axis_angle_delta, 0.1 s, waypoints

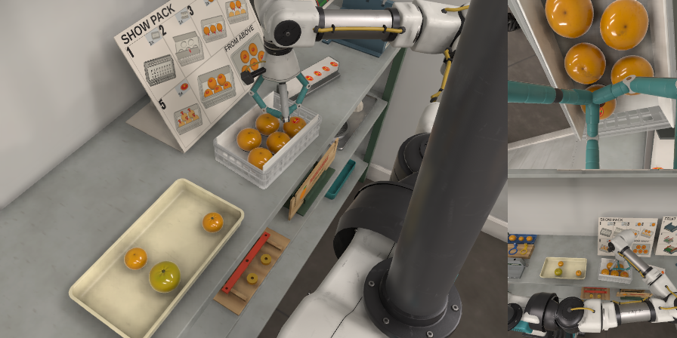R 413 -406 910, -11 -2 -99, 67 -74 -6, 0, tips 0 -5 166, 4 3 166, -5 3 166. Base. Camera 15 230 1628, 39 -52 -76, -79 -61 1

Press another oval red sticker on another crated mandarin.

position: -1.3 3.1 0.2; rotation: -0.04 0.17 -0.98 11.8; thumb: 0.0 0.7 -0.4; index: -0.8 -0.4 -0.5; middle: 0.8 -0.5 -0.5
base: 0.0 0.0 0.0
